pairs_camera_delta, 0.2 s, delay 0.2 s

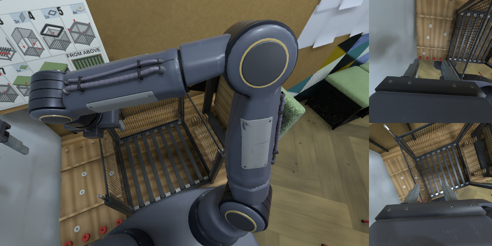R -219 14 494, -4 25 97, 99 -9 7, 58. L -469 84 452, 0 58 82, 92 -31 22, 58. Base. Camera 881, 0 -58 -82

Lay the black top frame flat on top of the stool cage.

R: position x=+0 y=+0 z=+0 | L: position x=+12 y=-42 z=+14 rotation rx=-1.4 ry=-1.9 rz=+6.6 | base forward=+0 left=+0 turn_left=+0.0
